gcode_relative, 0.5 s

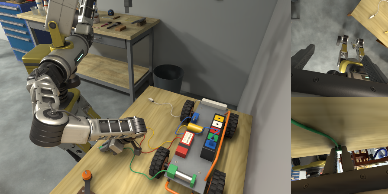R 275 -319 17, -70 9 -71, -12 -99 0, 12. L 321 244 440, 0 0 -100, 0 -100 0, 110. Base. Camera 488 -811 669, -6 79 -61, 100 7 0

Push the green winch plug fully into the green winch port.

T1 G91 G1 X11.9 Y-2.6 Z43.5 A-1.1 B-7.8 C-1.2 S0.1
